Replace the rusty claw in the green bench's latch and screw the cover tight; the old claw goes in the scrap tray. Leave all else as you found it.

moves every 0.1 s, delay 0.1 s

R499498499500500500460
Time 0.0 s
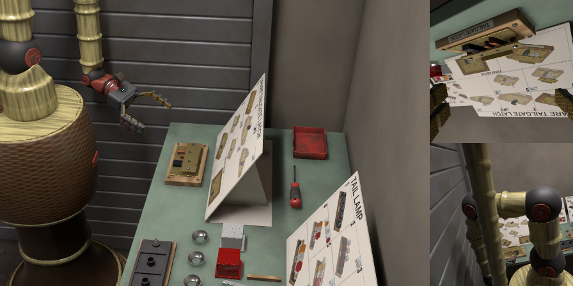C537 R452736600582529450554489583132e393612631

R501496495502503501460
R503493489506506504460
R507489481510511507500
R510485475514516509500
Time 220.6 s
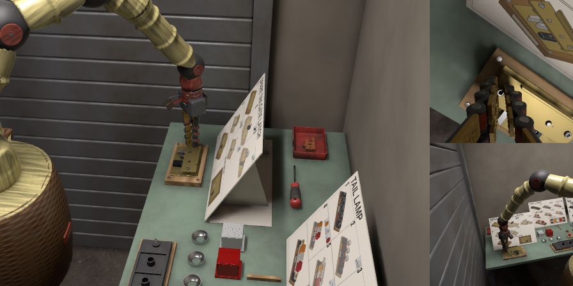C537 R480753593500600500533500406008e424606549

R498498499500557500500
R498498499501557500500
R498498500501557500508
R499498500500557500500
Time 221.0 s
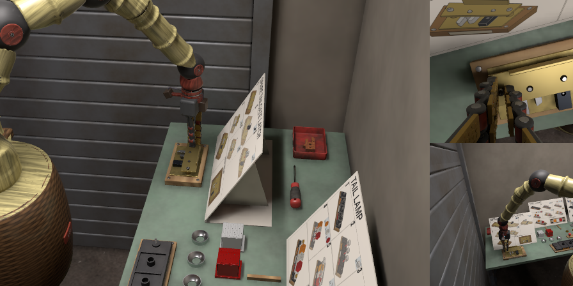C537 R480753593500600500452500412008e424606549

R499498500500553500500
R499497500501534500500
hold
R499497498500502500500
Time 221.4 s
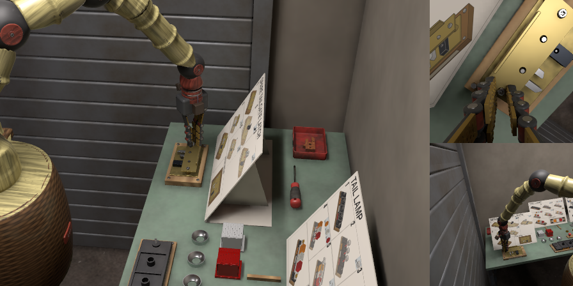C537 R480753594500600500415500447016e424606549

hold
hold
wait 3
R499498499500477500500
R499497499500453500500
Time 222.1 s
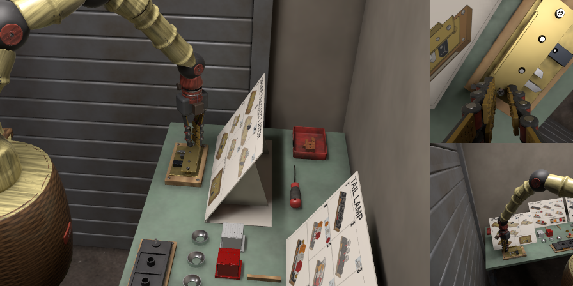C537 R480753594500600500415500447016e424606549

R499497499500443499500
R499498499500443499500
R499498499500443500500
R500498499500443500500
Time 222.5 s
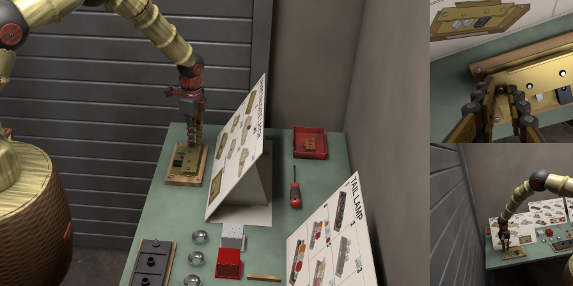C537 R480753594500600500474500403016e423606549

R500498499500443500500
R499498499500443500500
R499498499500444500500
R500499499500444500500
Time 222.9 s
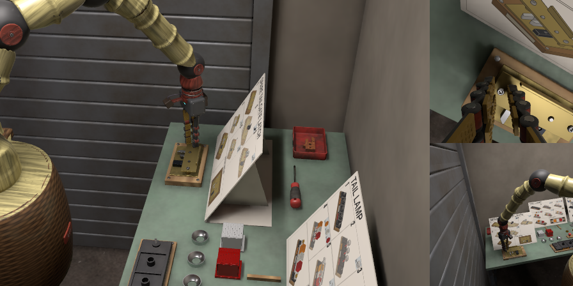C537 R480753594500600500554500416016e424606549

R500499500500443500500
R499499500500443499500
R499498500500443499500
R499498499500443500500
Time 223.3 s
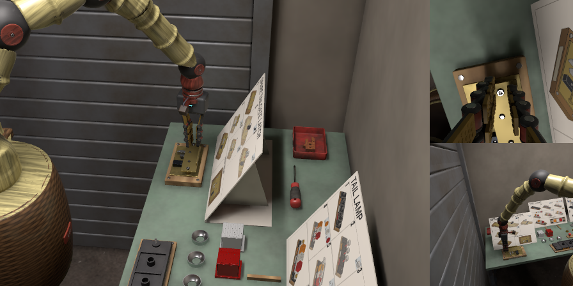C537 R481753594500600500599500484016e424606549

R499498500500443500500
R499499500500443500491
R498499500500443499500
R498498499500447499500
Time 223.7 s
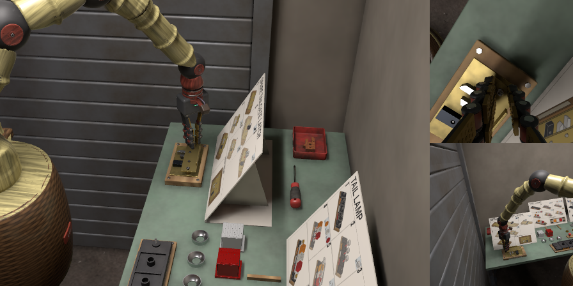C537 R480753594500600500578500562016e424607549

R498498499500466500500
R499498499500491500500
R500498499500521500500
R499499499500545500500
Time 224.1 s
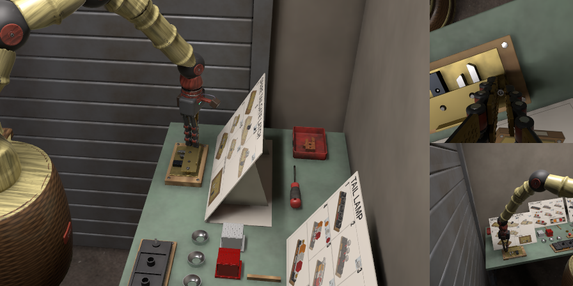C537 R480753594500600500539500592008e424606549

R499499499501555500500
R499499499501557500500
R499499499500557500500
R499499499500557500500
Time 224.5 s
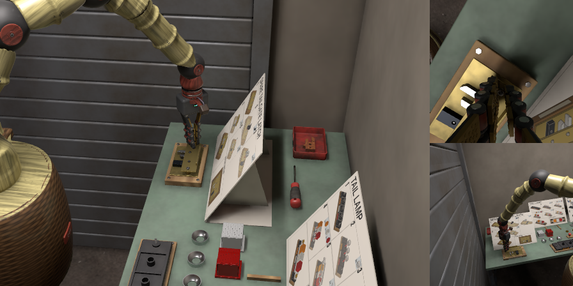C537 R480753594500600500590500543008e424606549

R499499499500557500500
R499499499501557500500
R499499499501557500500
R499499499501557500500
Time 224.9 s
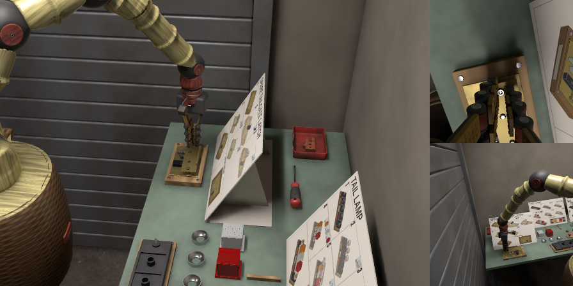C537 R480753594500600500592500462008e424606549

R499499499500557500500
R498499499500557500500
R498499499501557500500
R498499499501557500500
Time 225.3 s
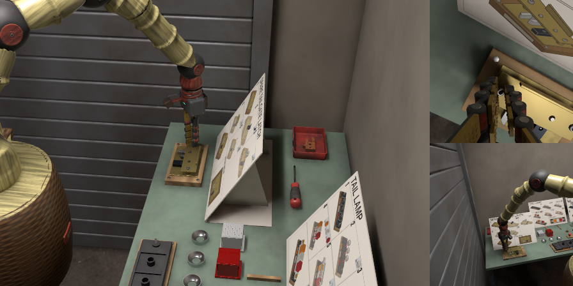C537 R480753593500600500533499406008e424606549

R498499499501557500500
R498499500500557500508
R498499500500557500500
R499498500501553500500
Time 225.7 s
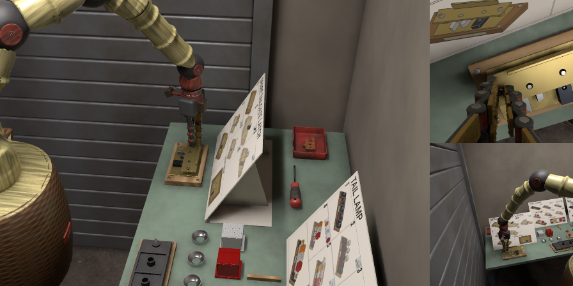C537 R480753593500600500452500412008e424606549

R499498500501534500500
R499497499500509500500
R499496499500479500500
R499496499500456500500
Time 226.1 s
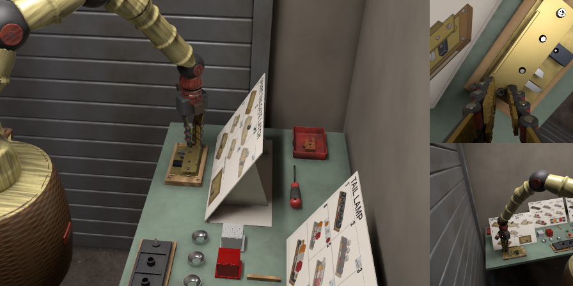C537 R480753594500600500416500445016e424606549

R499498498500445500500
R500498498500443500500
R500498499500443500500
R500498499500443500500
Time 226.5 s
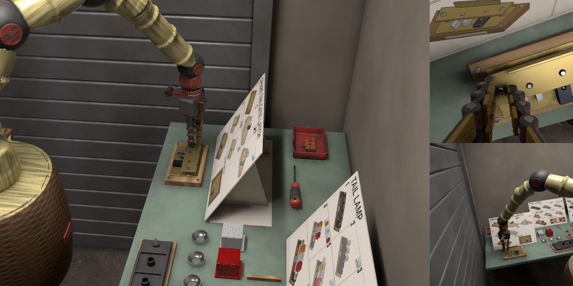C537 R480753593500600500484500401016e424606549

R499498499500443500500
R499498499500443500500
R499498500500443500500
R500499500500443500500
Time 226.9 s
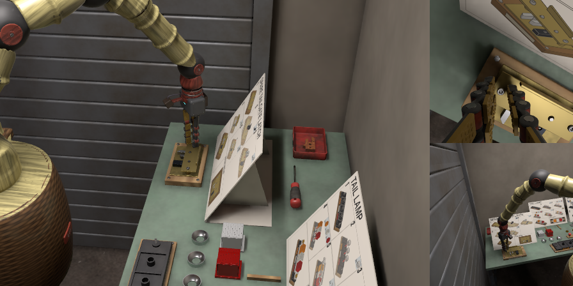C537 R480753593500600500554500416016e424606549

R500499500500443500500
R499499499500443500500
R499498499500443499500
R499498500500443499500
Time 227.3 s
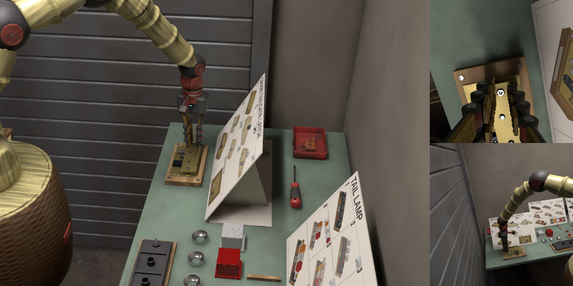C537 R481753594499600500599501484016e424607549

R499498500500443500500
R498499500500443500491
R499499499500443500500
R499498499500447500500
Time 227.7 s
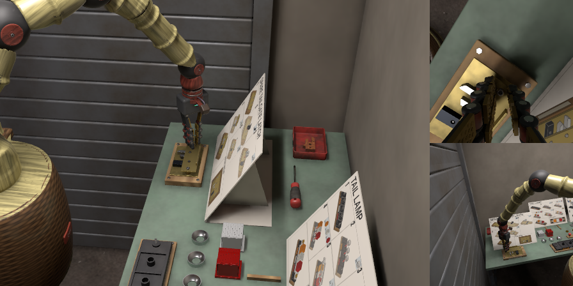C537 R480753594500600500571500570016e424607549

R499498499500466500500
R499498499500491500500
R499498499501521500500
R499498499501545500500
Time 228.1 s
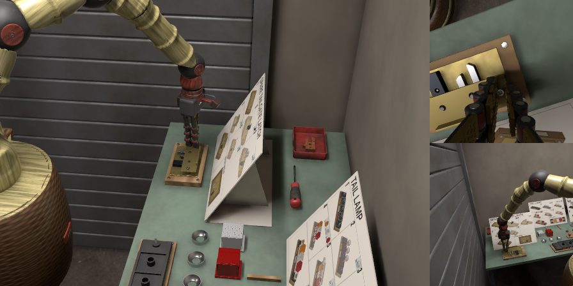C537 R480753594500600500539500592009e424607549

R499498499500555500500
R499498499500557500500
R499498499500557500500
R499498499500557500500
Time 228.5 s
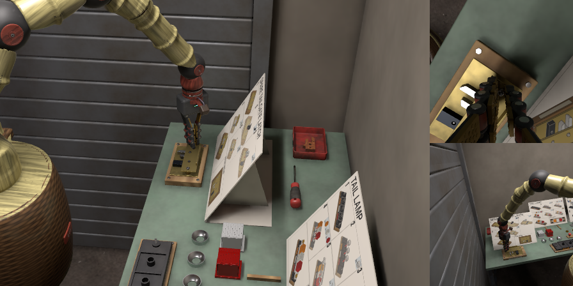C537 R480753594500600500590500543008e424606549

R499498499500557500500
R499498499500557500500
R499498499500557500500
R499498499501557500500
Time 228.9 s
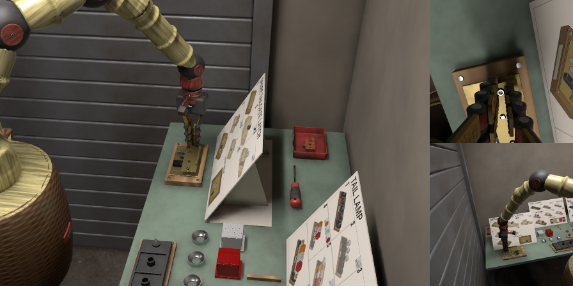C537 R480753594500600500592500462008e424606549

R498498499501557500500
R498498499501557500500
R498498499500557500500
R498498499500557500500
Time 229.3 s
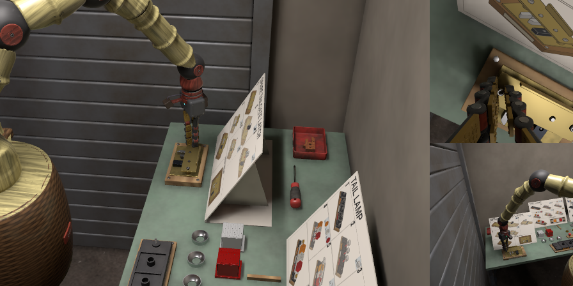C537 R480753593500600500523500403008e424606549

R498498500500557500500
R499498500501557500508
R499498500501557500500
R499498500501553500500
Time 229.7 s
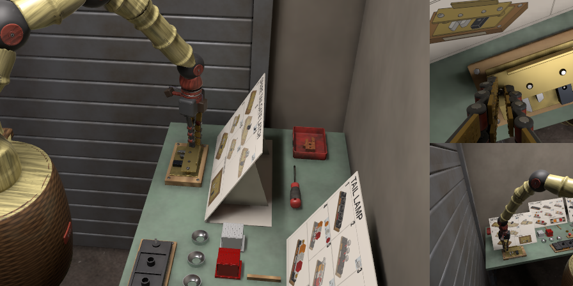C537 R480753593500600500452500412008e424606549

R499497500501534500500
R499496499500513500500
hold
hold
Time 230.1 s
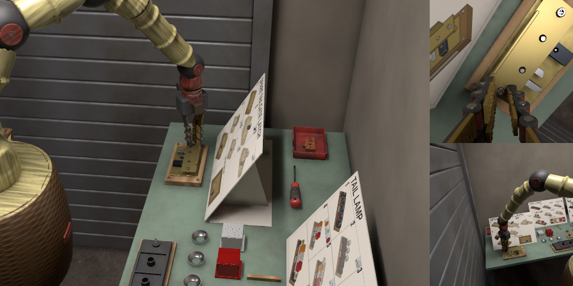C537 R480753594500600500415500447016e424606549

hold
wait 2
R499497499500477500500
R499497499500454500500
R500497499500444500500
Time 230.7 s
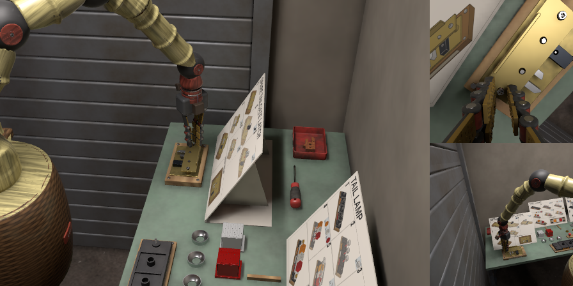C537 R480753594500600500422500437016e424606549

R500498499500443500500
R500498499500443500500
R499498499500443500500
R499498499500443500500
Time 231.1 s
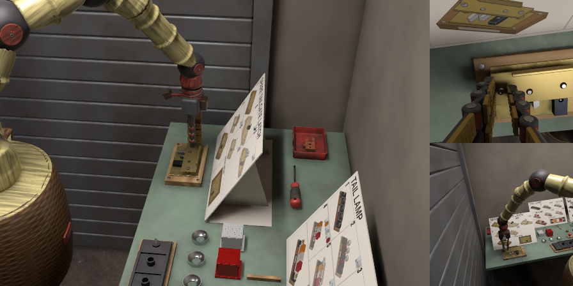C537 R480753594500600500494500400016e424606549

R499498499500443500500
R500499499500443500500
R500499500500443500500
R499499500500443500500
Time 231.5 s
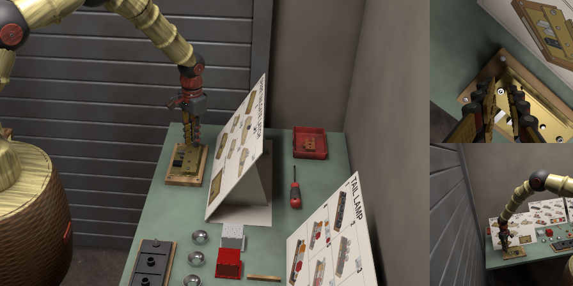C537 R480753594500600500570500429016e424606549

R499498500500443500500
R499499499500443500500
R499499499500443500500
R498499499500443500500
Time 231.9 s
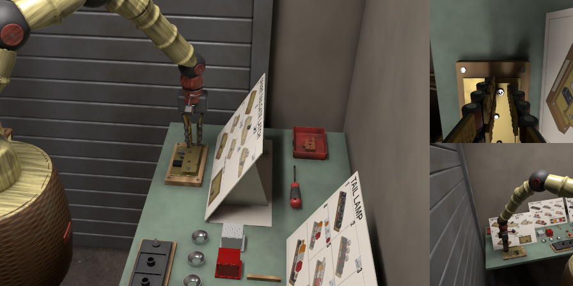C537 R481753594500600500600500505016e424606549

R499498500501443499491
R499498500501443499500
R499498499500447500500
R498498499500466500500
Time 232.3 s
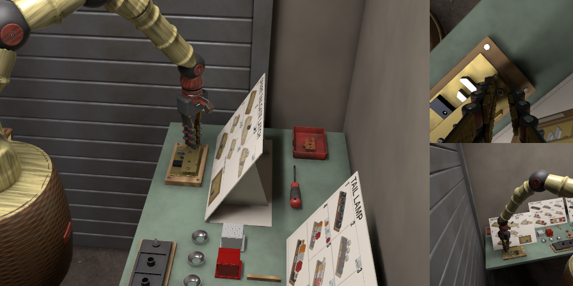C537 R480753594500600500563500577016e424606549

R499498500500491500500
R499498499500521500500
R499498499500545500500
R499498499500555500500
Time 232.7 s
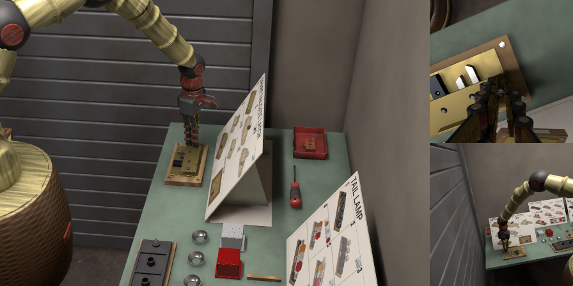C537 R480753594500600500557500582008e424606549

R499498499500557500500
R499498499500557500500
R499499499500557500500
R499499499500557500500
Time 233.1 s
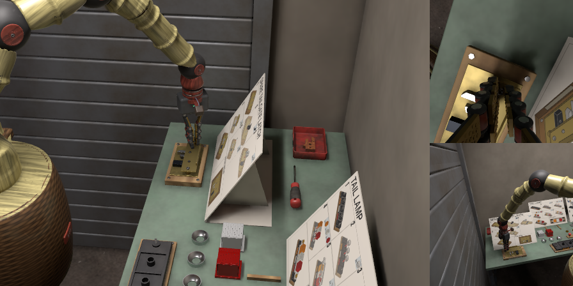C537 R481753594500600500599500513007e424607549

R499499499500557500500
R499499499500557500500
R499499499501557500500
R499499499501557499500
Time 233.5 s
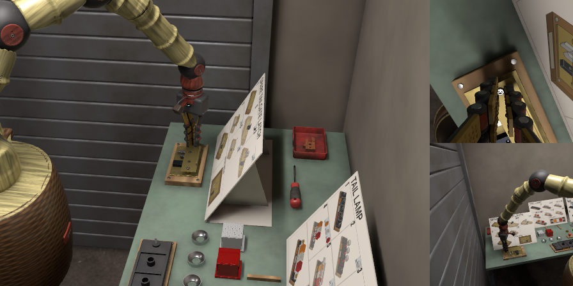C537 R480753593499600500576500435007e424606549

R499499500500557500500
R499499500500557500500
R499499500500557500500
R499499500501557500500
